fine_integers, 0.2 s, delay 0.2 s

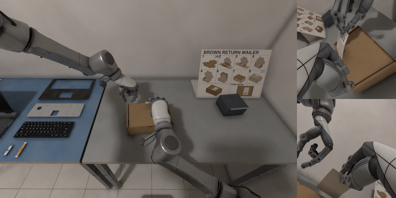R 556 -22 179, 81 9 -57, 57 7 82, 0, tips 17 43 134, 25 56 135, 6 55 134, -11 47 60. L 605 102 145, -2 13 -99, -10 99 14, 9, tips 16 -32 134, 16 -68 135, 7 -47 80, -11 -43 71. Base. Head 0 47. Camera 135 1 658, 68 0 -73, 0 -100 0
55568,-2180,17916,15577,17513,9053,0,1740,4342,13372,2493,5591,13494,610,5549,13433,-1070,4692,5986,60529,10244,14477,1625,-31186,-2119,907,1557,-3228,13390,1641,-6831,13515,715,-4680,8024,-1072,-4347,7102,0,0,0,-5,8187

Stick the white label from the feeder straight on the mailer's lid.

55095,-2291,16211,15532,17533,9006,0,1241,5346,12968,2392,5026,13254,598,5118,13195,-1072,4695,5979,60873,5941,13686,1614,-31186,-2143,967,1534,-3172,13466,1629,-6823,13514,709,-4673,8025,-1074,-4302,7137,-1,-10,-2,-10,8187
